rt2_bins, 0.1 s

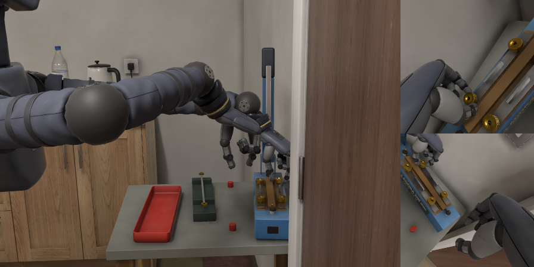R 596 -156 202, 0 1 -100, 98 20 0, 15, tips 15 26 124, 15 68 125, 7 43 74, -10 41 66, -21 39 60. L 750 53 81, -3 2 -100, -83 55 3, 9, tips 15 -29 124, 15 -62 126, 6 -44 71, -10 -40 63, -21 -39 56. Base. Camera 375 -1163 525, 13 96 -24, 99 -14 -2

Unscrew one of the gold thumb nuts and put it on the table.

0 128 128 128 128 128 128 216 128 128 128 128 128 128 128 128 128 128 128 128 128 128 128 128 128 129 128 128 128 255 128 128 128 128 128 128 128 128 127 128 128 127 128 128 128 128 128 128
